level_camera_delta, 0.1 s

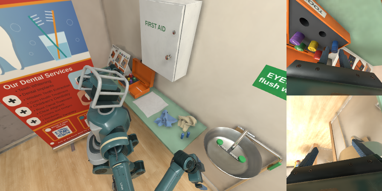R 264 754 208, 57 82 -3, 7 0 100, 110. L -273 853 1202, 21 87 45, -91 0 41, 31. Base. Camera 935, -3 69 73, 100 4 0

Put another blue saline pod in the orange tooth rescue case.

R500500500 L503475498500501500501 B500500500
